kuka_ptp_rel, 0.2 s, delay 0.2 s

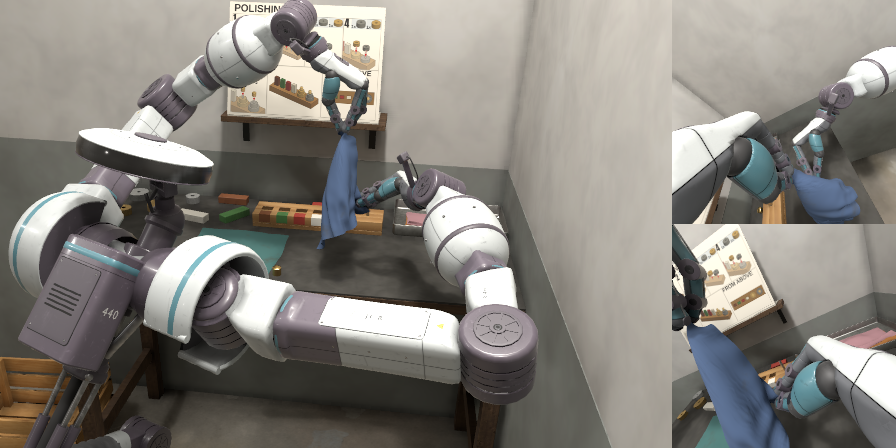R joints -16 97 72 122 128 -39 40, 651 -214 992, -14 84 -53, 99 17 0, 0, tips 21 49 154, 33 60 154, 6 61 155. L joints 155 16 -62 95 96 -89 32, 630 -164 1175, 1 0 -100, -60 80 0, 0, tips 21 -47 151, 30 -58 153, 6 -58 153. Torso joints 165. Base. Camera -586 -866 1582, 78 46 -43, 52 -85 3

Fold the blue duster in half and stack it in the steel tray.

; hold
